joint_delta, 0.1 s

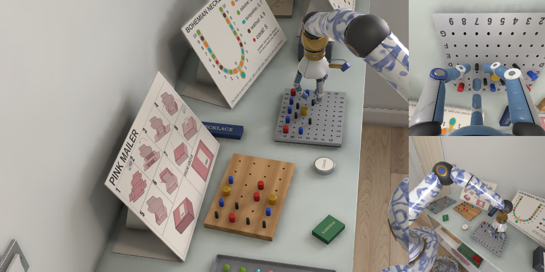R joints 32 47 -43 88 35 58 -126, 320 -454 876, 0 -1 -100, 74 67 -1, 28, tips 0 -22 147, 19 11 147, -19 11 146. Torso joints 498. Camera 641 924 2017, 1 -74 -67, -99 7 -10

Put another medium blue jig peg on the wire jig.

R462477485507488518530503t500499500i502501500m498501500
